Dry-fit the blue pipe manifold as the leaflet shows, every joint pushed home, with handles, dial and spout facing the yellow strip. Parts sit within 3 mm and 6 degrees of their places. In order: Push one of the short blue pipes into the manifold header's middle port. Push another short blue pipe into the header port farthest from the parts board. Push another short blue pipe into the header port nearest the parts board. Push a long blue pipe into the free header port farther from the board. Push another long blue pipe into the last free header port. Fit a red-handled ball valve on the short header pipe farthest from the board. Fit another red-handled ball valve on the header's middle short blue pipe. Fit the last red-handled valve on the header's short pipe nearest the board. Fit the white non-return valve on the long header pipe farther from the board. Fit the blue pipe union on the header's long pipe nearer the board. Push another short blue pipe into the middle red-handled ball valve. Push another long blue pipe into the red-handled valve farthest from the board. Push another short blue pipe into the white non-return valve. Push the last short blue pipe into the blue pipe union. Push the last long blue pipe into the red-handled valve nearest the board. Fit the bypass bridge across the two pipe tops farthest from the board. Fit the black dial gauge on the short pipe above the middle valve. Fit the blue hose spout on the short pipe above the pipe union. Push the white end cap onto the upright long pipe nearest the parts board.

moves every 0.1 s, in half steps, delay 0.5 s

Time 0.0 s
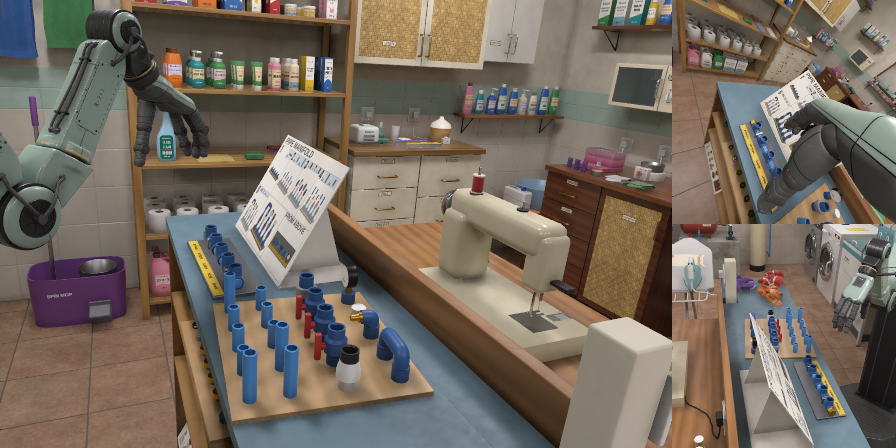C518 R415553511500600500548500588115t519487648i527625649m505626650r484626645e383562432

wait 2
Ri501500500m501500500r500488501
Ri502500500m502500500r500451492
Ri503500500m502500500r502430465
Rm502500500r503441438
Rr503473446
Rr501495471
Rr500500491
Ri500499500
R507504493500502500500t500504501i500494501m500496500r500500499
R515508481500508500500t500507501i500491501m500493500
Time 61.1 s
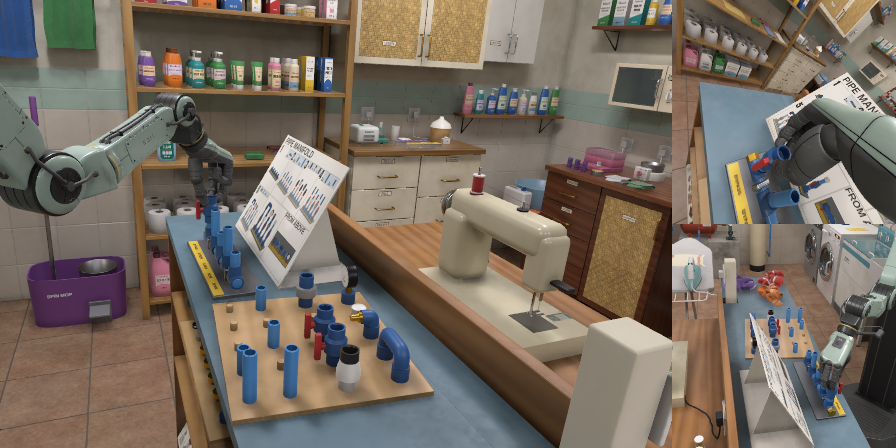C518 R426588557504600505540494591020t520535648i530574650m508574650r487551567e386553447

Rt500499500i500501500m500501500
hold
Ri500501500m500501500
Rt500499500i500501500m500501500
Rt500497500i500503500m500503500
Rt500493500i500509500m500509500r500499503
Rt500490500i500511500m500512500r500499506
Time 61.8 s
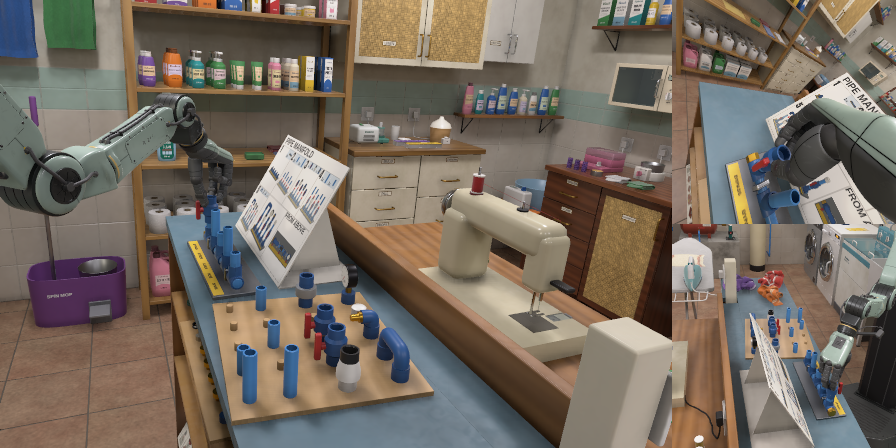C518 R426588557504600504540494591023t520533648i531576650m508576650r487551567e386553447

Rt500491500i500510500m500510500r500499507
Rt500496500r500499507
Rr500499506
Rr500498504
Rr500499503
R500496500
R500484500
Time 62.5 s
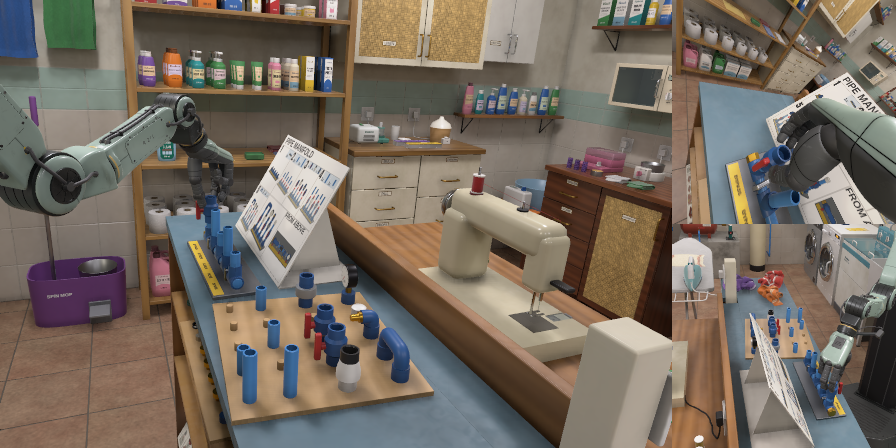C518 R426588557504600504540494591044t520524648i531587650m508588650r487550573e386553447

R501470499
R508462488
R518462475
R534474450499504501500
R549488428499506501500
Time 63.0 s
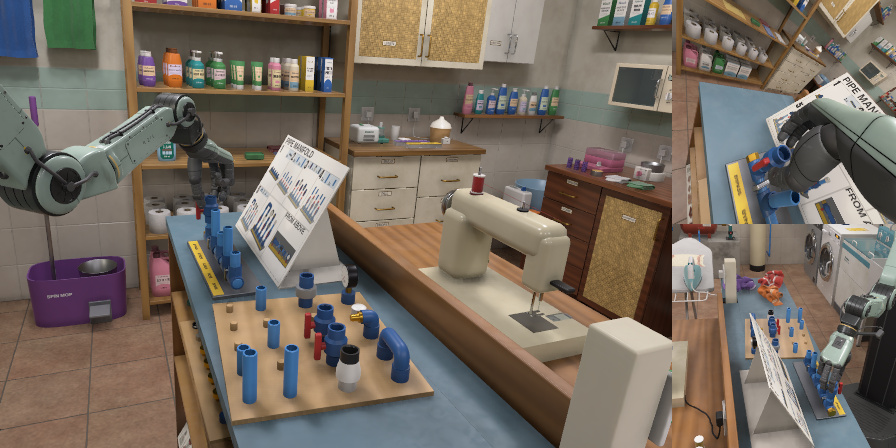C518 R426587557504600504540494591048t520523648i531589650m508589650r487548580e386553447

R557502419499504501500
R560508416499504501500
R559512418499506501500
R557512419500506500500
R557512416500506500500
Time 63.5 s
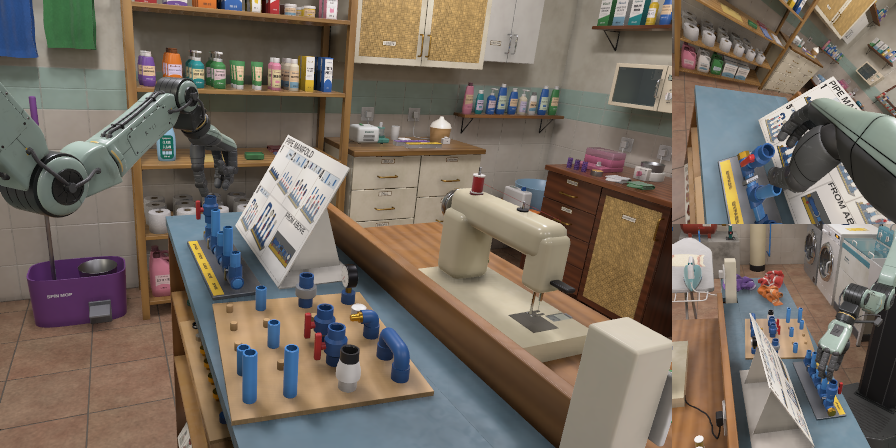C518 R430579551504600504541494591048t520523648i531589650m508589650r487548580e388554445

R557512416499506501500
R559512418497506500500
R559512418499506499500
R559512418500506500500
R559512418499506501500
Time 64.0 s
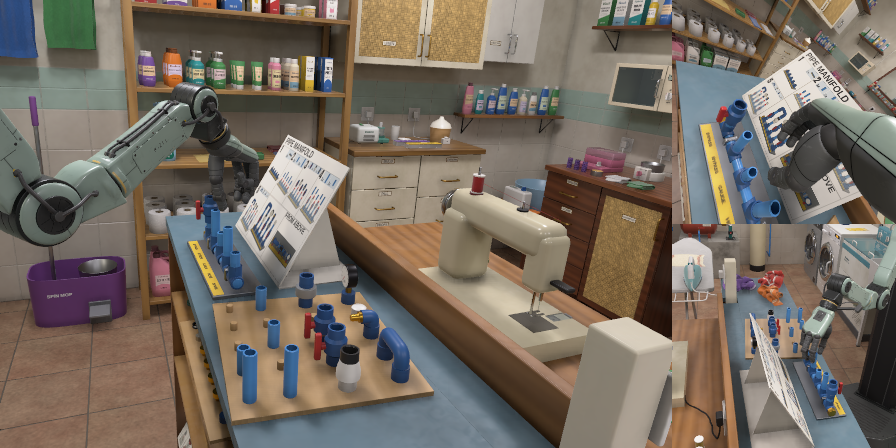C518 R446581528504600505546494589048t520523648i531589650m508589650r487548580e391560431

R559512418499506501500
R559512418499506499500
R557512419499506499500
R556512418499506501500
R557510416499506501500
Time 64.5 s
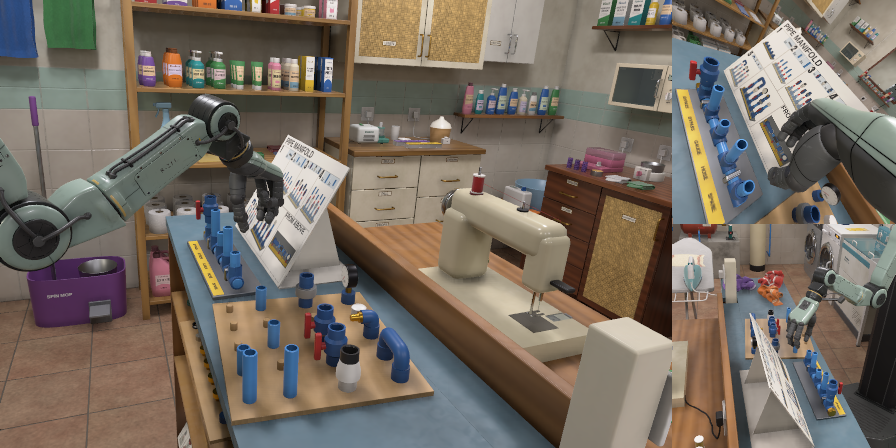C518 R464584503503600505551494586048t520523648i531589650m508589650r487548580e394564417

R559510418
R559512418500506500500
R559512418500506500500
R556514421499506499500
R553518426497506500500
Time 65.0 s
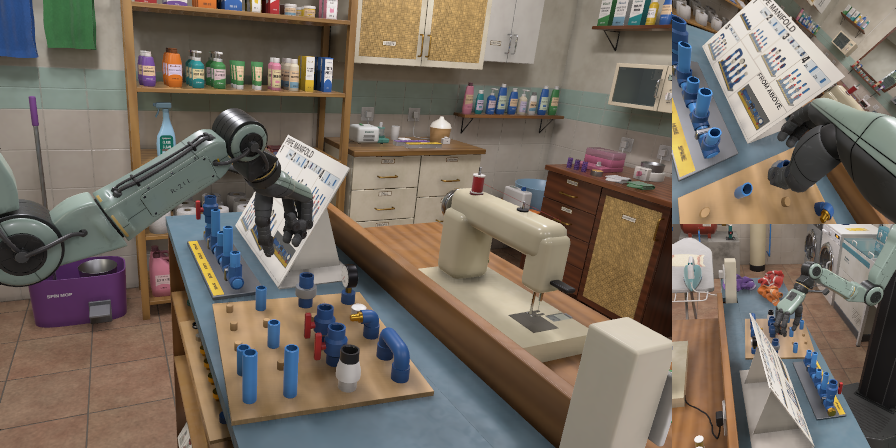C518 R479587482503600504555495583048t520523648i531589650m508589650r487548580e397565411

R540522444
R525522465500502500500
R509514484
R501504496499502499500
hold
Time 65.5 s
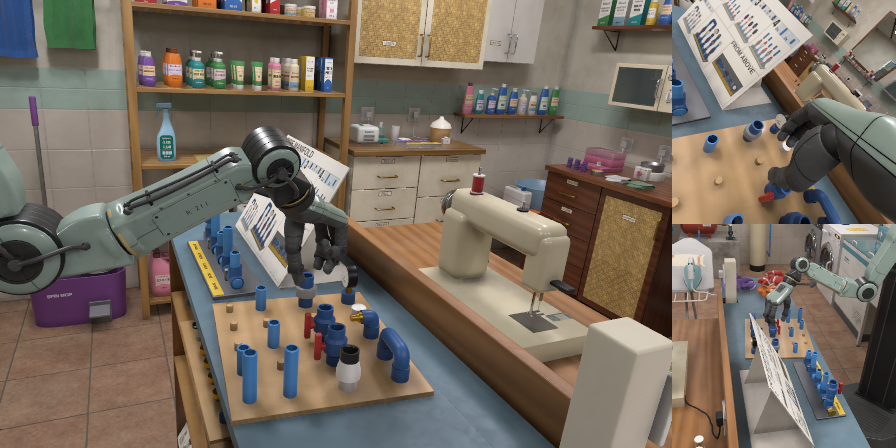C518 R497591457503600504560495580048t520523648i531589650m508589650r487548580e404563403

hold
hold
hold
R500500500
hold
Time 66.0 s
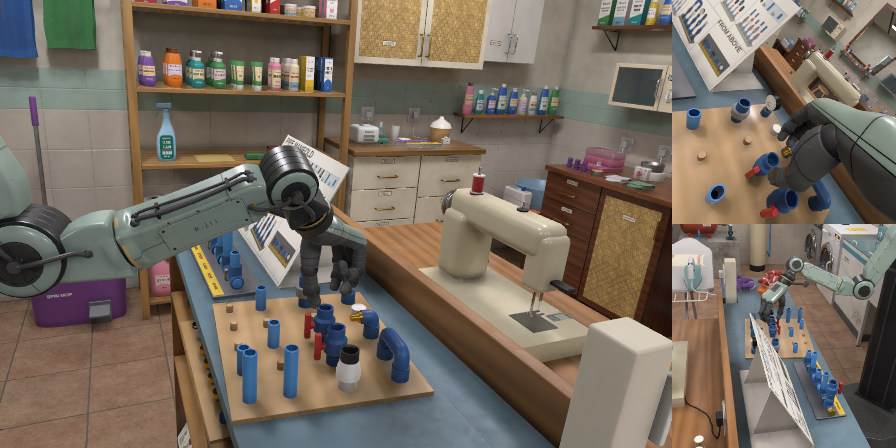C518 R501595450503600504561495579048t520523648i531589650m508589650r487548580e405563402

R500500500
hold
R500502500t500502500i500499500m500498500
R499514499t500505500i500496500m500495500
R496526499m500495500
R496532499t500504500i500496500m500495500
R500530500t500503500i500496500m500495500
R500522500t500503500i500496500m500495500
R500512500t500504500i500496500m500495500
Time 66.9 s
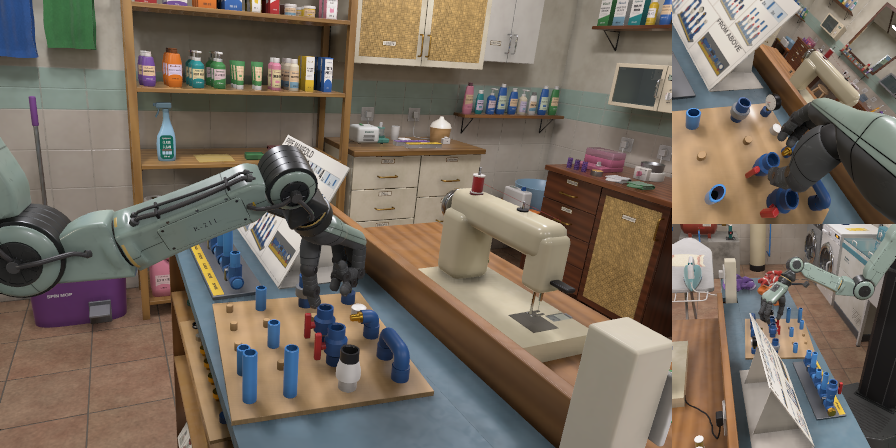C518 R501595450503600503561496579047t520523648i531589650m508589650r487548580e405563402

Rt500504500i500496500m500495500
Rt500504500i500496500m500495500
Rt500504500i500496500m500495500
Rt499504500i500496500m500495500
Rt499499500i500496500m500500499
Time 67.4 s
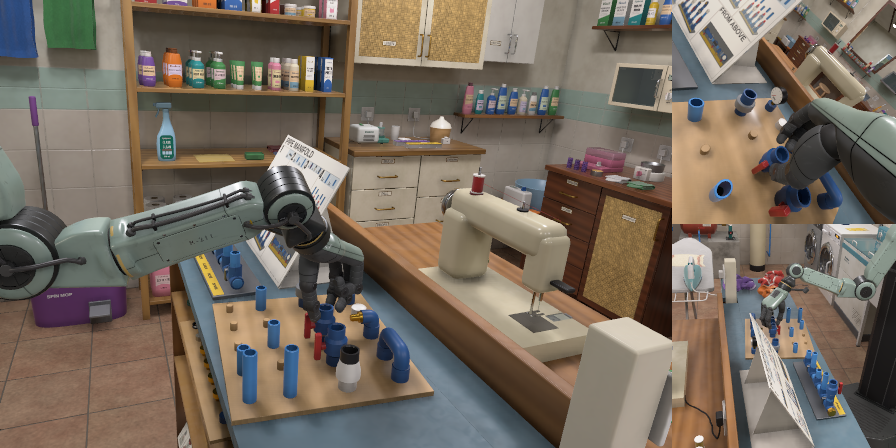C518 R501603450503600503561496579033t520529649i531582650m508581650r487548580e403564401

Ri500496500
Rt500502499i500501500m500498499
Rt501511498i500499499m500494499r500500498
Rt501514497i499497499m500493498r500500496
Rt501510498m500495498
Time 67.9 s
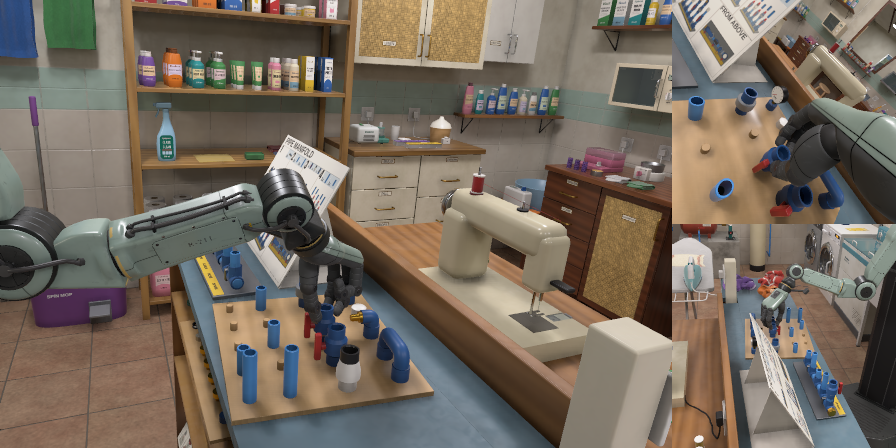C518 R501603450503600503561496579023t520533649i531576650m508575651r487548580e403564401

R500498500t500510498i499495499m500493498r500500496
R500484500t500512497m500492497r500500497
R500466500t500514496i499494498r500500497
R499452501r500501497
R494444506t500515496m499491496r500501497
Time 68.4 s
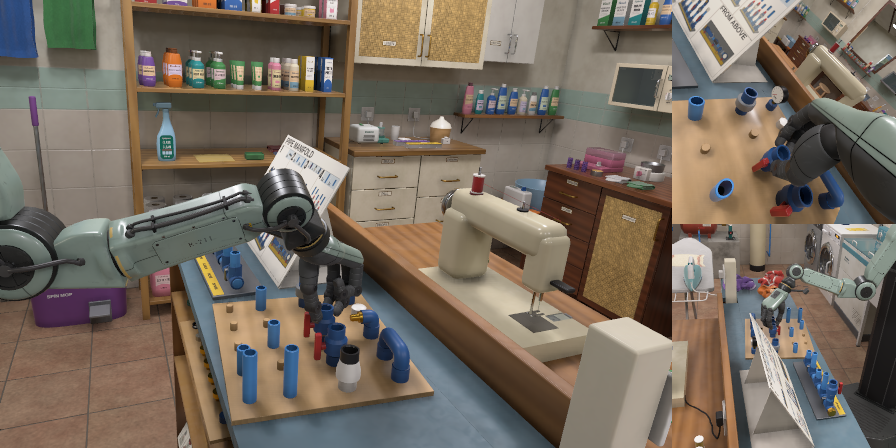C518 R501603450503600503561496579021t520535649i531575650m508574650r487549577e403564401

R484432523500498500500t500517495i499493498m499490496r500501497
R469424542t500519495i499492498r500501497
R454436561499496501500
R441458574r500501498
R436474580501496501500m499489495r500502498
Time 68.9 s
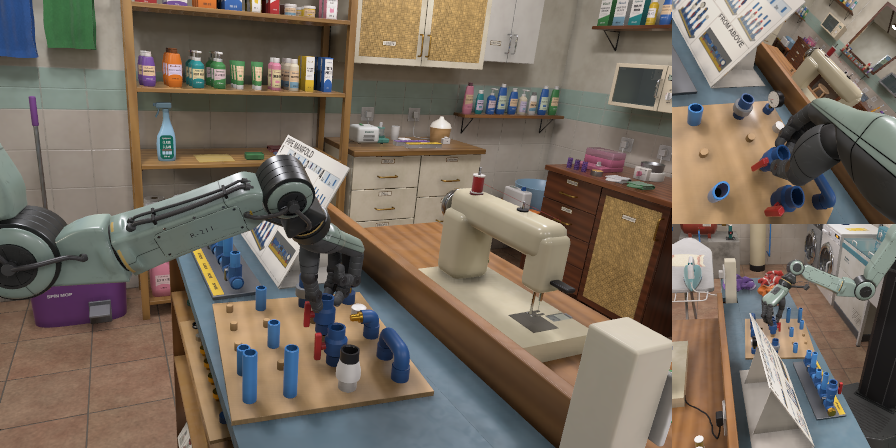C518 R501595450503600504561495579020t520535649i530574650m509574650r487549572e404563402

R434482581501496501500
R436486582500496500500
R436486582500496500500
R434484584501496501500
R434484584501496501500
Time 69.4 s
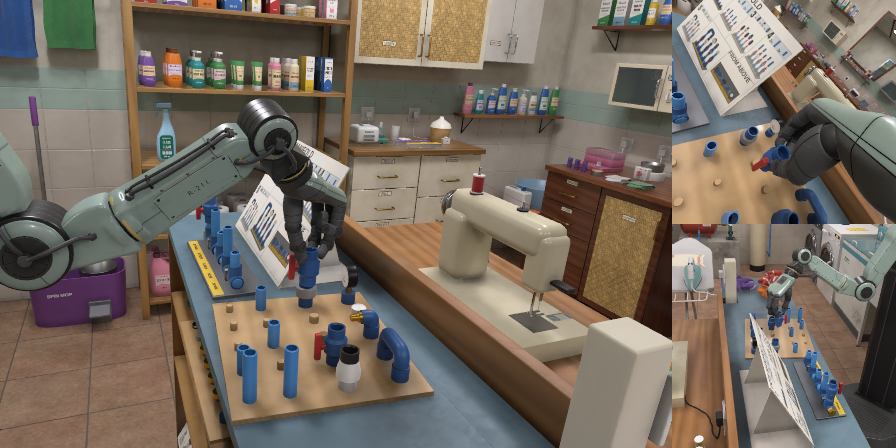C518 R489579465503600503559496580020t520535649i531574650m508574650r487551568e402563408

R436484582501496501500
R434484581501496501500
R434484581500496500500
R436484582500496500500
R436486582501494501500
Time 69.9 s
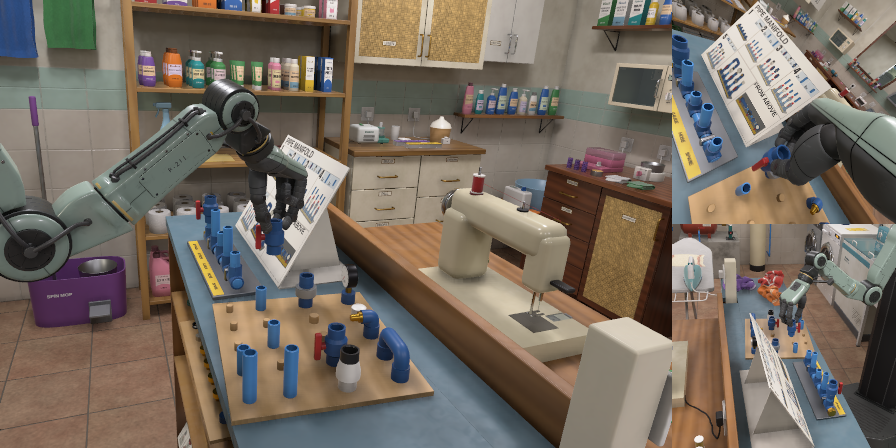C518 R471575488503600503556496582019t520535649i531574650m507573650r487552567e396564416

R434492581
R441510574501496499500
R451526564
R469540539501498501500
R485542516
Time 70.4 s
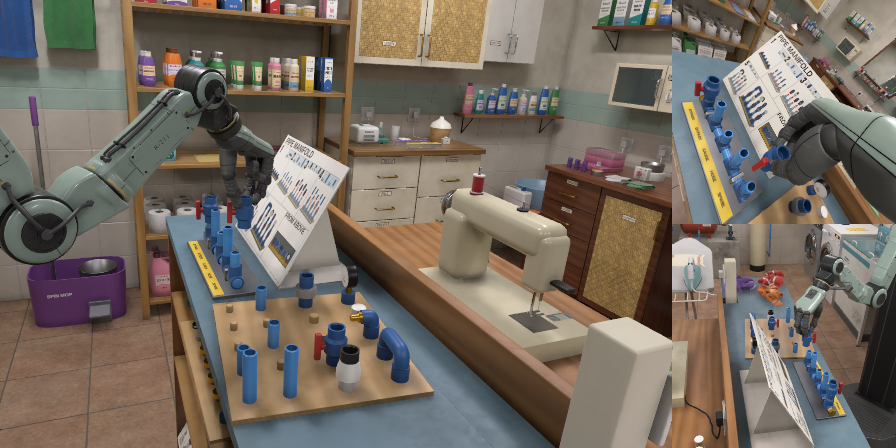C518 R452571511502600503553496585019t520535649i531574650m507573650r487552567e393561427

R497526503
R500508500
hold
hold
Rt499518495m500489495
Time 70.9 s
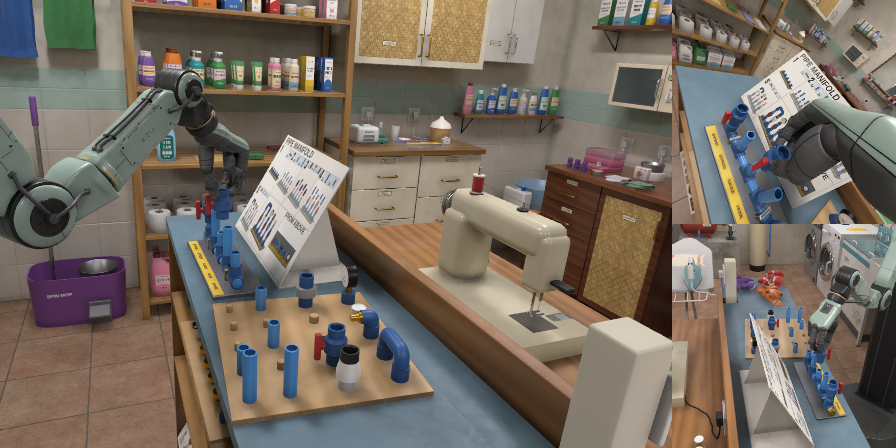C518 R440577527502600503551496586019t520535649i531574650m507573650r487552567e388561431

R501498499
hold
hold
hold
R501508501501488499500
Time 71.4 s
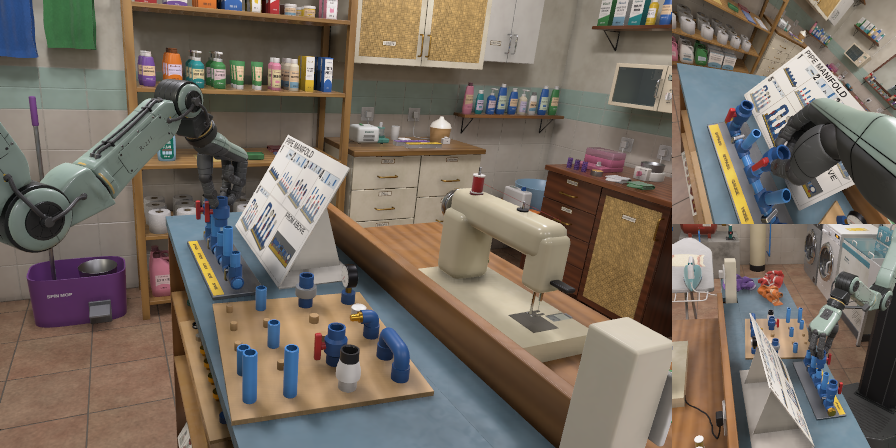C518 R439579528502600504551496586019t520535649i531574650m507573650r487552567e388561431

R501516501500478497500
R501518501500484500500
R500516500
R500516500500500500500
R500516500
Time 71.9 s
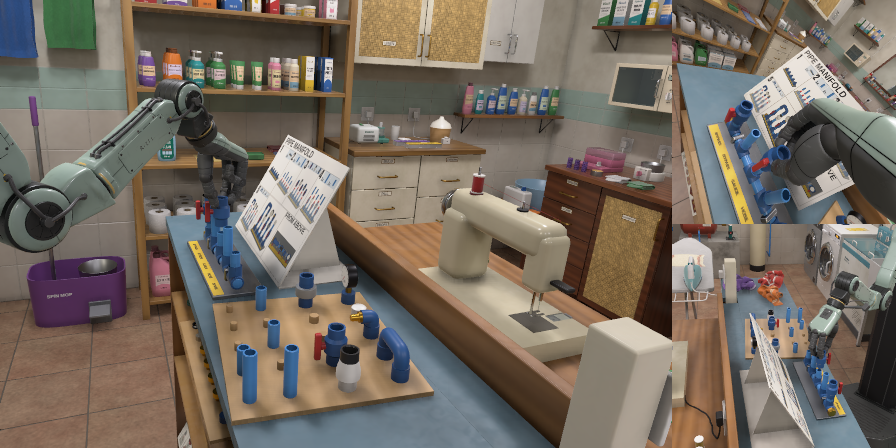C518 R439579528502600504550495587020t519535649i530574650m508573650r487552567e388561430

R499516499
R499518499
R500518500
R500514500
hold
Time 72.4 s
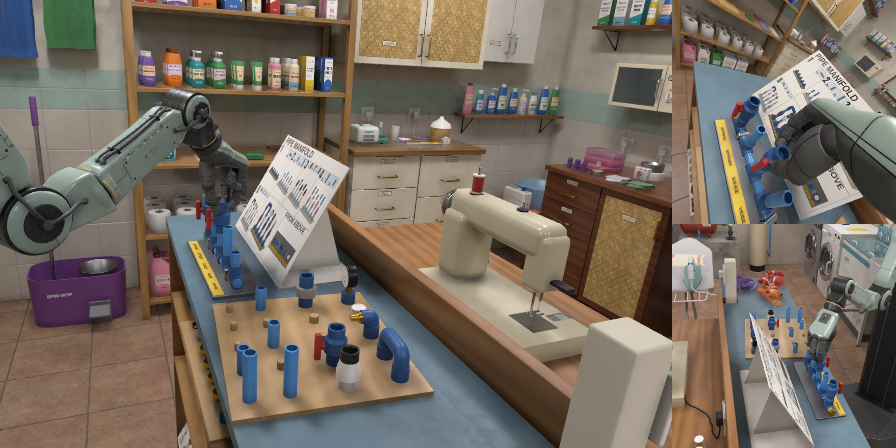C518 R440584528502600504541495591020t519535649i530574650m508573650r487552567e388562429

hold
R500504500t500509498i500496499m500494498
R500500500t501500500i500499500m500499500
Rt500499500i500501500m500501500
hold
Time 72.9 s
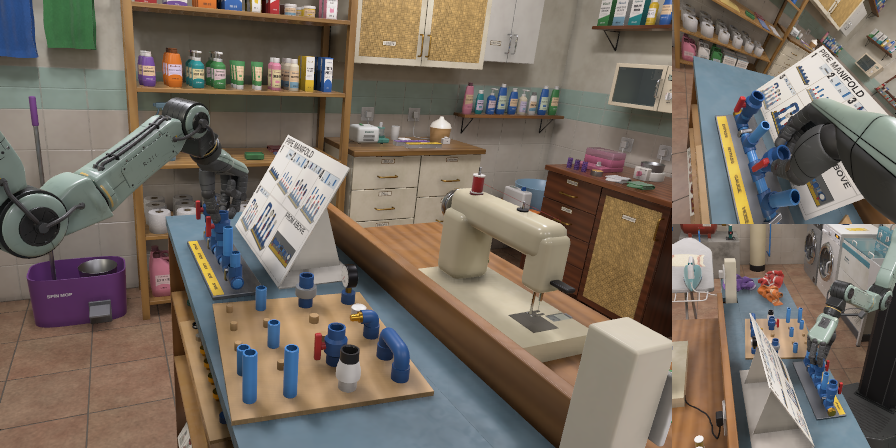C518 R440588528502600504541495591019t519535649i530574650m508573650r487552567e387562428

Rt499500500i500501500m500501500
Rt500499500i500502500m500501500
Rt500496500i500506500m500506500r500500501
Rt500492500i500509500m500512500r500498505
Rt500491500i500511500m500512500r500496508
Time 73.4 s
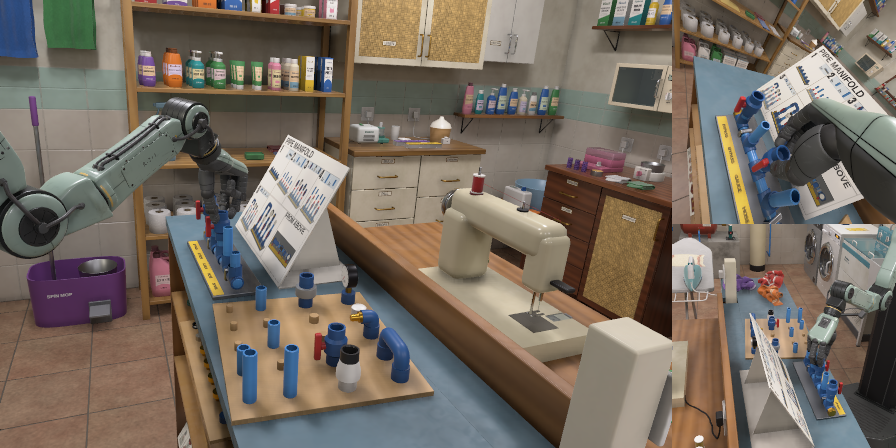C518 R439588528502600504541495591023t520533649i531575650m508575650r487552567e387563428

Ri500509500m500509500r500497508
Ri500505500r500499507
hold
Rr500500503
R500498500
R500486500
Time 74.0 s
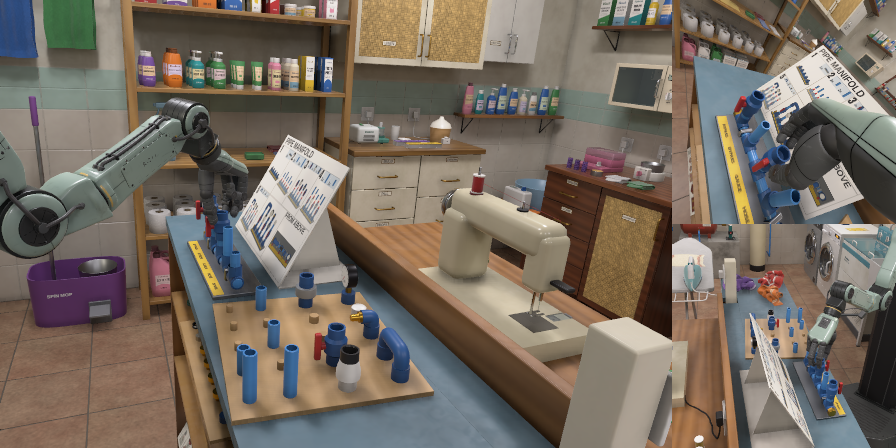C518 R439588528502600504541495591043t519524649i531586650m508587650r487549573e387563428

R501470499
R510460487
R519460471500502500500
R537474447500504500500
R553492424500506500500
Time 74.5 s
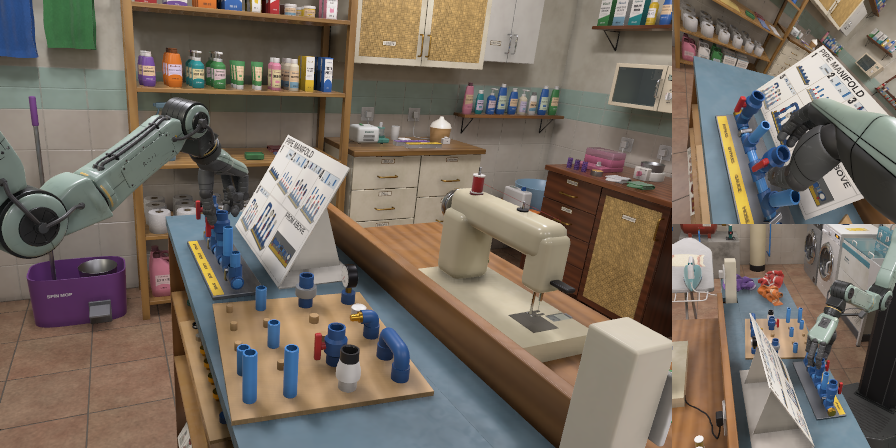C518 R439587528502600504541495591048t519522649i531589650m508590650r487548579e387563428

R560506414499506501500
R563512413499506501500
R563514413500506500500
R561514412499506499500
R560514414497506500500
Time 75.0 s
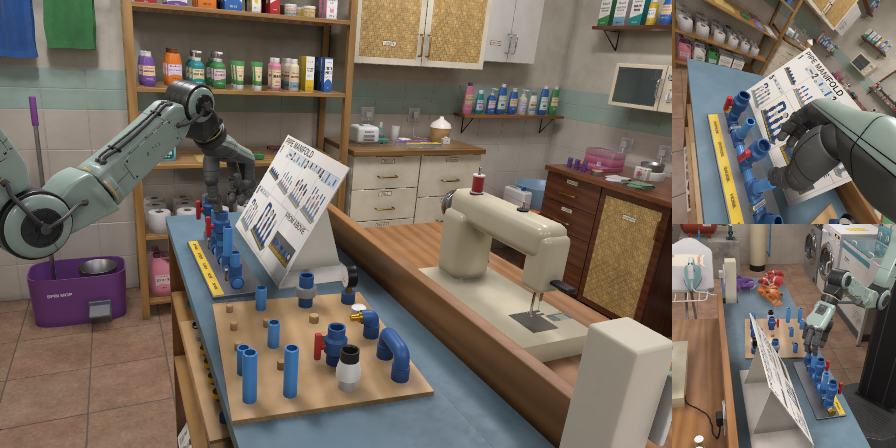C518 R446579519503600505543495590048t519522649i531589650m508590650r487548579e390562427

R560514414499508501500
R560514414500508500500
R561514415499506499500
R561514415497506500500
R561514415497506500500
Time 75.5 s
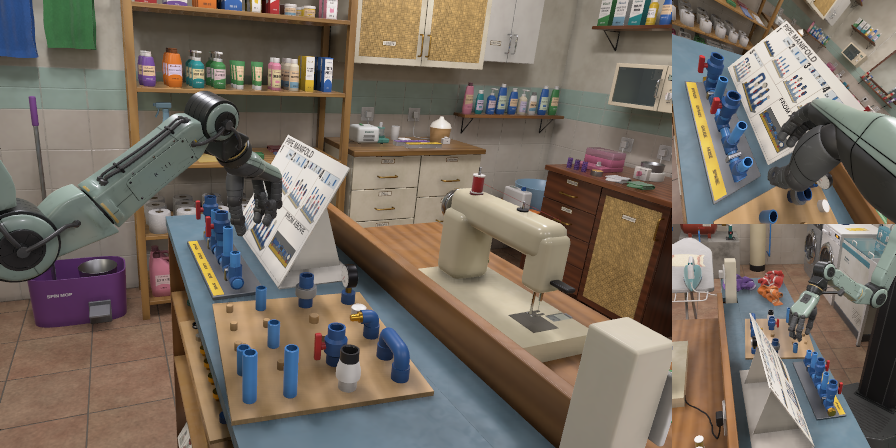C518 R465582492503600504549495587048t519522649i531589650m508590650r487548579e392565414

R563514413499506499500
R561512412500506500500
R560512414500508500500
R560514414499508499500
R560516416499506499500
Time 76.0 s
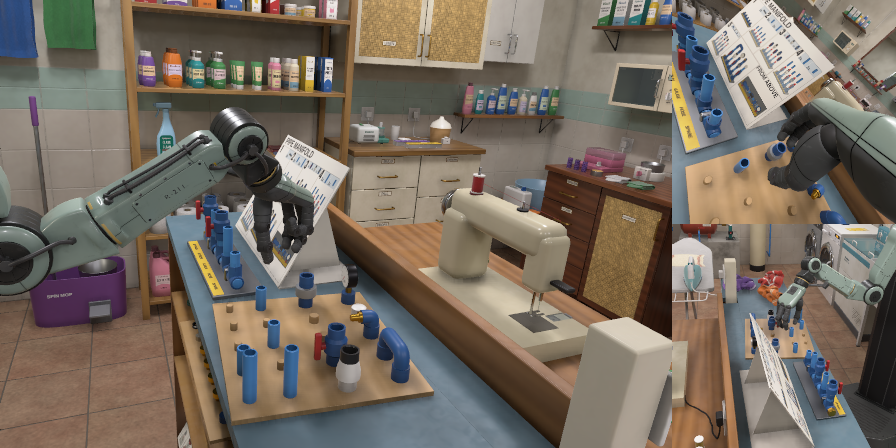C518 R482586468502600504554496584048t519522649i531589650m508590650r487548579e396566406

R557520419499506499500
R545524435
R529526458500504500500
R514516483
hold
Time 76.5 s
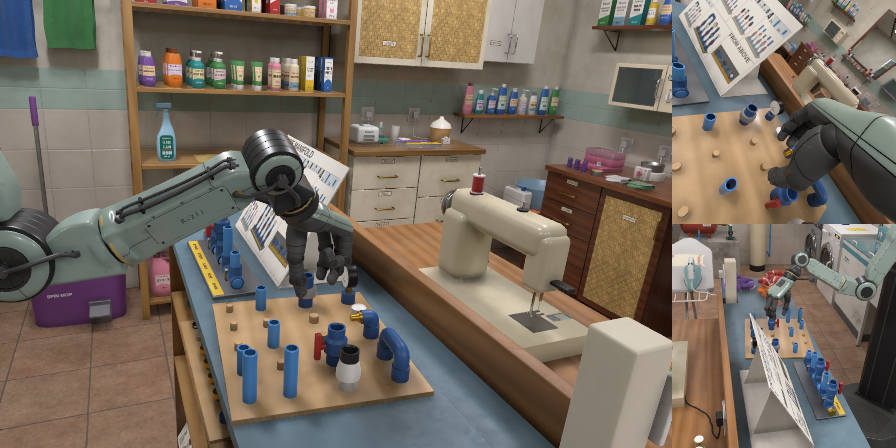C518 R499590444503600504559495580048t519522649i531589650m508590650r487548579e404564399

hold
hold
hold
hold
hold
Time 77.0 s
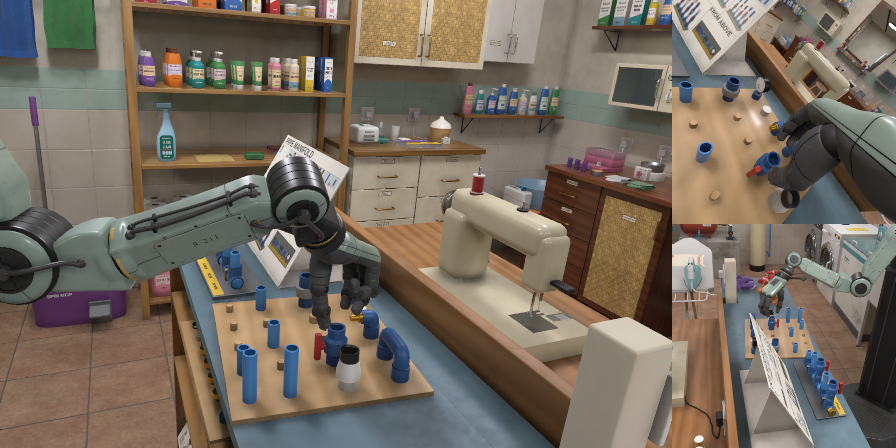C518 R506595434503600504562495579048t519522649i531589650m508590650r487548579e407562396

R499512499497498500500t500504500i500497500m500496500
R500526497t500506500i500495500m500495500
R501532499t500506500i500495500m500495500
R500530500t500505500i500495500m500495500
R500522500t500505500i500495500m500495500
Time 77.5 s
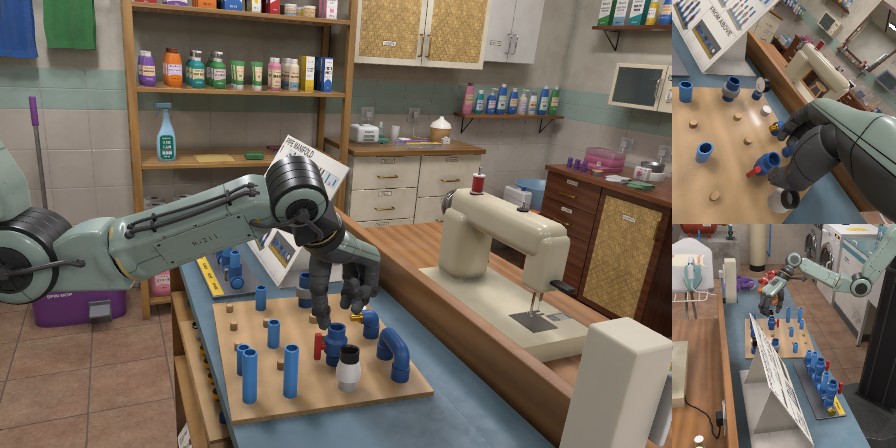C518 R506595434503600504562495579048t519522649i531589650m508590650r487548579e407562396

R500512500t500505500i500495500m500495500
R500506500t500505500i500495500m500495500
Rt500505500i500495500m500495500
Rt500505500i500495500m500495500
Rt500500499i500499500m500495500
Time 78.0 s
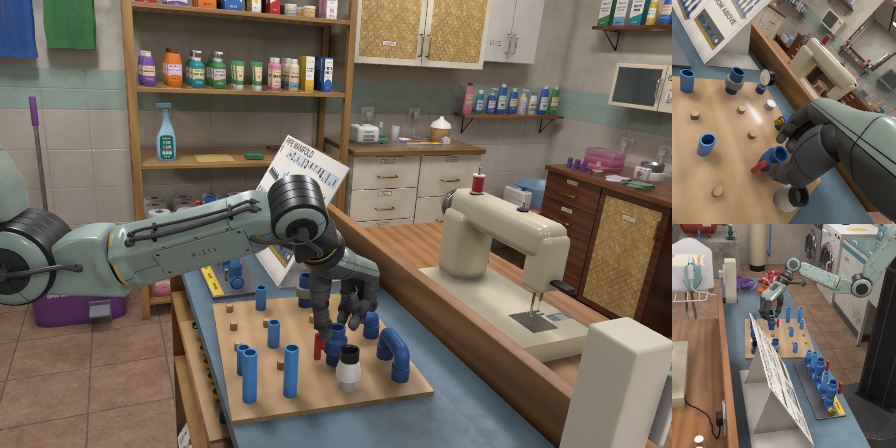C518 R506602433502600503561496579034t520529649i531583650m508583650r487548579e406563396

Rt500503499i500498499m500499499
Rt501510497i499495498m500497498r500500499
Rt501518496i499492498m500495497r500500496
Rt501516496m500494498
Rt501515496r500500496
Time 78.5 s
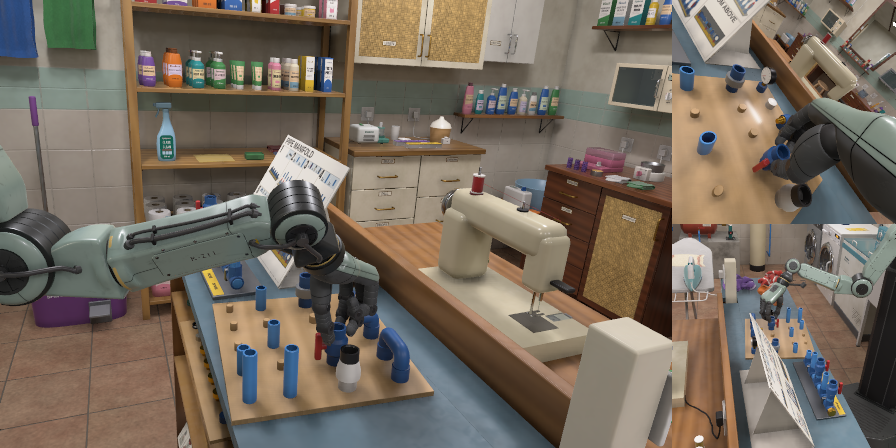C518 R506603433503600503561496579023t520535650i531577650m508576650r487548579e406563396

Ri498491498m500493498r500500497
R500498500t501515496r500500497
R500484500m500493497r500501497
R499470501t501516496r500501497
R490464510r500501497
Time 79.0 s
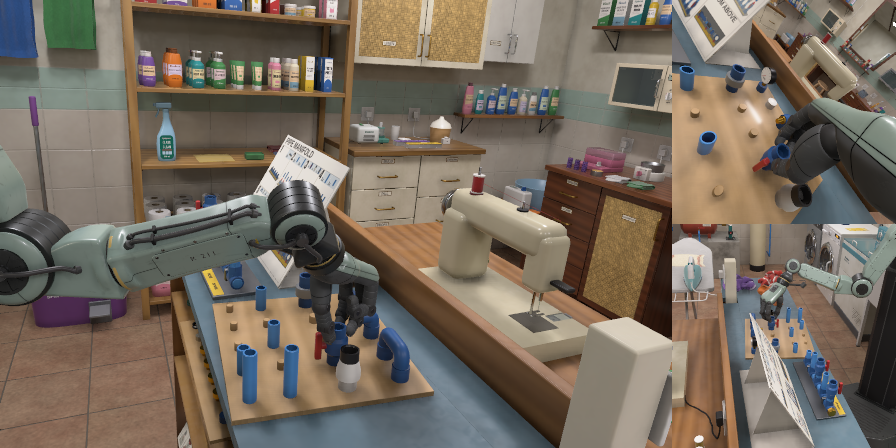C518 R506603433503600503561496579020t520537649i531577650m508575650r487549576e406563396

R481464523500498500500t502518495i498490497m500493497r500501497
R463468545t502520494m500492497
R448474564500496500500r500501498
R440478572i498489497r500501499
R437478575501496501500m500491496
